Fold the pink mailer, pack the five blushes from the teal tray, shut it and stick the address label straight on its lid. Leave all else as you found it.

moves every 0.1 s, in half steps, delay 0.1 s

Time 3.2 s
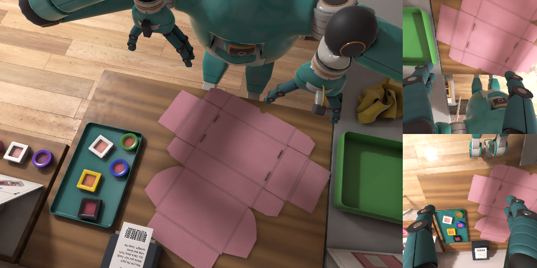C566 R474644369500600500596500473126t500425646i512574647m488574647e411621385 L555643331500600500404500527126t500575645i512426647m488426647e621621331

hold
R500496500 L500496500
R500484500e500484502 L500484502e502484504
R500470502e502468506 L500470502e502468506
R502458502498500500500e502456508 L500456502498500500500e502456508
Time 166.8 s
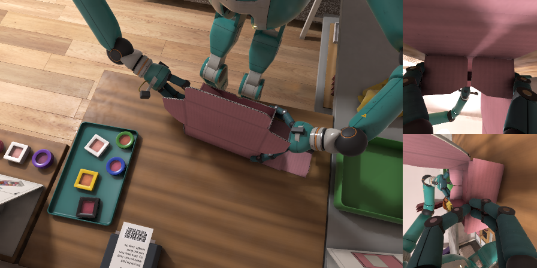C566 R491686361580545460453588505000t500493642i512507643m488508643e419605428 L542694336423555533461500408126t500581641i512418641m488415638e639652371

R508514500508502516500t500498501i500505502m500503501
R508518500509502518500t500497502i500506502m500504502
R510518499509502518500t500492504i500505503m500505503
R500500498500500500500t500492504i500503502m500504502 L500502498500500500500
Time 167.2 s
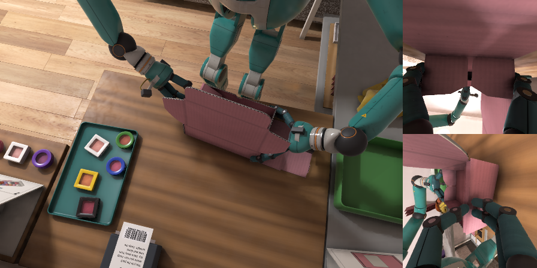C566 R490687361574555461444582510004t500490642i512512645m488511645e422599426 L542694336423555533461500408126t500581641i512418641m488415638e638652371

Rt500492504
Rt500492504 Li500531510m500501501
Rt500498501
Rt500502499
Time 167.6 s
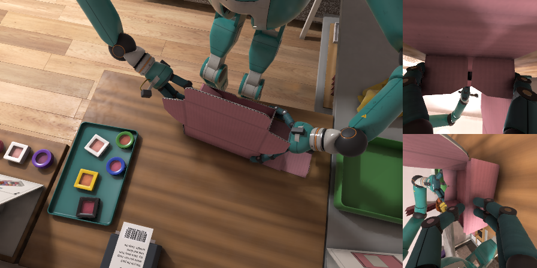C566 R490686360575553461446583510015t500481647i512514647m488514647e422599426 L542694335423555533461501408126t500581641i512419642m488415638e638652371

R500502500t500503499
R502508501504500507500t500503499
R509516502508502516500 L499500502499498502500i500532509m500500501
R509518502509502520500
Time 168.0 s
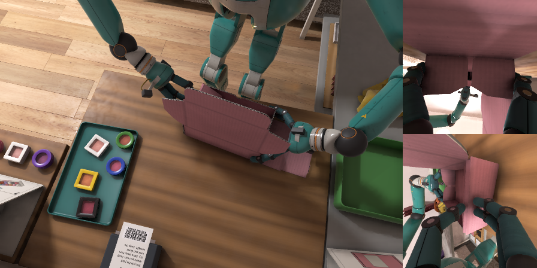C566 R491687360573557461443581511014t500483646i512514647m488514647e422598425 L542694335423555533461501408126t500582641i512419642m488414638e638652371

R507518502509502518500
R502518501505502513500t500506499
R500514502504502507500t500508498
Rt500510497
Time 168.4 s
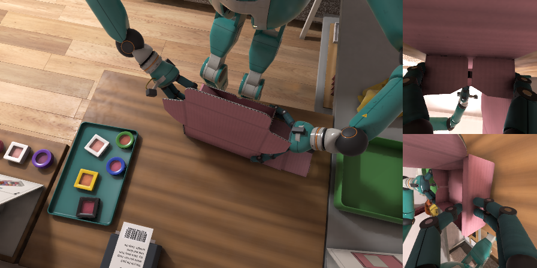C566 R492688360566565463435575515018t500479647i512514646m488514646e427593422 L542694336423554533461501408126t500582640i512419642m488413638e639652371

Rt500511497
Rt500512496 Li500533509m500501500
Rt500513496
Rt500514495
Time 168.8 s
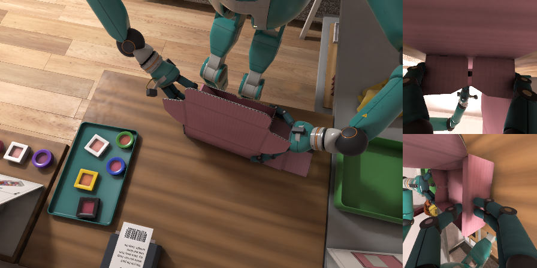C566 R492688360566566463435574515018t500479647i512514646m488514646e427592421 L542694336423554533461501408126t500582640i512419642m488413638e639652371

Rt500515495
R499512502501500504500t500516495
R502510501503502514500t500517495
R505508503505504521500t500517494m500499500
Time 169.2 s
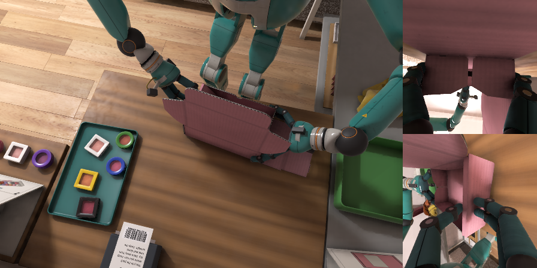C566 R492688360564567463433573516017t500480646i512515647m488515646e427592421 L542694336423554533461501408126t500582640i512419642m488414638e639652371

R505508503506504525500t500517494i500498500m500498500
R503508503507504527500t500516494
R503508505507504527500m500496500
R503508505505506528500t500514495i500496499
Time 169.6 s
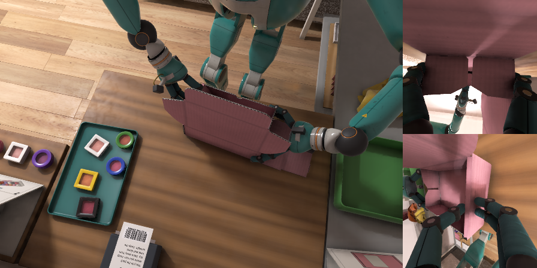C566 R493687360550578463422559520014t500485645i512516647m488516647e435583418 L542694336423554533461501408126t500582640i512419642m488414638e639652371

R503508503505506528500
R503510503507506527500i500495499m500495499
R502510501507506527500t500511496i500494498m500495498
R502512501504506526500t500510496m500494498 Lm500499499
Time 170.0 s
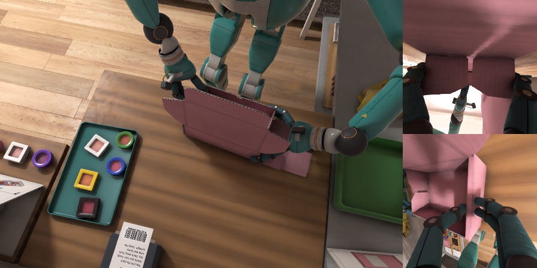C566 R493687360532588464413542525011t500488645i512516648m488516648e448574413 L542693336423554533461501408126t500582640i512419642m488414638e639652371

R502512501504506526500t500509497i500494498
R502512501504508526500t500508497 Lt500486506i500531509m500512506
R502510501505508528500t500507497
R502510501504508526500t500506498i500495498e617484491
